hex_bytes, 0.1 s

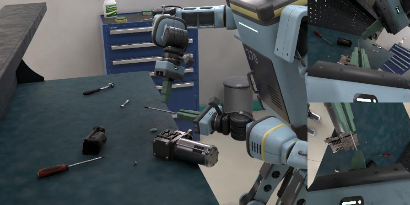R 11 500 1396, -22 91 -35, -55 -42 -72, 0. L 65 538 1348, -83 -1 55, 55 -19 82, 7. Base. Camera 697, -2 34 94, 100 5 0

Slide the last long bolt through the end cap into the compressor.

7FD7FA7FF7FE7F97FAFFF7EA84A71E7F3803608FFF800800800
